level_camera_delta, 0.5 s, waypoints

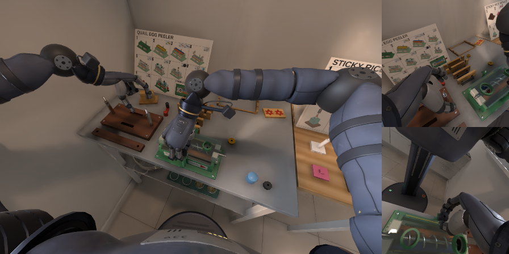R -26 421 220, 1 100 1, -57 1 -82, 19, tips 14 29 124, 24 63 126, 7 64 125, -9 41 58, -21 40 52. L -179 346 381, 37 91 -21, -51 0 -86, 64, tips 15 -7 124, 24 -86 125, 7 -86 126, -10 -40 66, -22 -39 59. Base. Head 6 52. Camera 537, 0 79 61, 100 0 0

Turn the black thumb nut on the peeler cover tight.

R500499501500597502485t503515496i498491497m500493498r499502498l500501499 L500499500500500500501t499500500i500500500m500500500r500499499l500500500 B500500500
